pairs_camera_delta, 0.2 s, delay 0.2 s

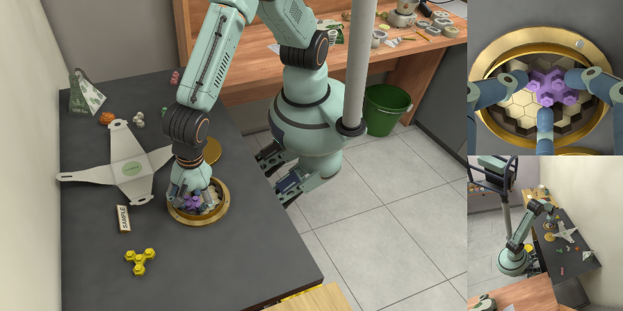R -99 114 831, -3 69 72, -74 -49 45, 41, tips 0 -27 146, 25 15 146, -26 15 146. Base. Camera 706, 0 -70 -71

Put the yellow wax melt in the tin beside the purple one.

position x=+5 y=-4 z=-4 rotation rx=-11.1 ry=-1.7 rz=+1.6 grip=+1 thumb thumb_x=+0 thumb_y=-2 thumb_z=+0 index index_x=+0 index_y=+0 index_z=+0 middle middle_x=+1 middle_y=+0 middle_z=+0 | base forward=+0 left=+0 turn_left=+0.0
